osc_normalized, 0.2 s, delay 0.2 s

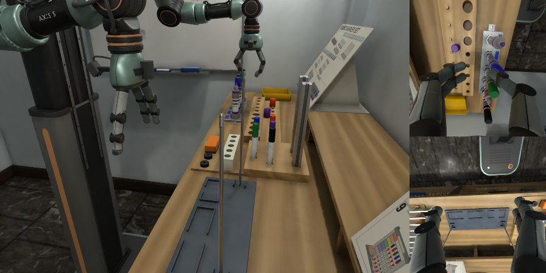R 242 -240 998, 0 0 -100, 0 100 0, 126, tips 0 -75 146, 12 74 147, -12 74 147. L 411 423 987, 0 -1 -100, -100 0 0, 42, tips 0 30 145, 12 -29 146, -12 -29 146. Base. Camera 487 -690 1201, -21 89 -41, 97 22 -2

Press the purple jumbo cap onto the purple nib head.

[0.000, 0.000, 0.000, 0.000, 0.000, 0.000, -1.00, 0.000, 0.000, 0.000, 0.000, 0.000, 0.000, 0.000, 0.000, 0.000, 0.139, -0.032, -0.210, 0.000, 0.000, 0.000, 0.33, 0.000, 0.000, 0.000, 0.000, 0.000, 0.000, 0.000, 0.000, 0.000, 0.000, 0.000, 0.000]
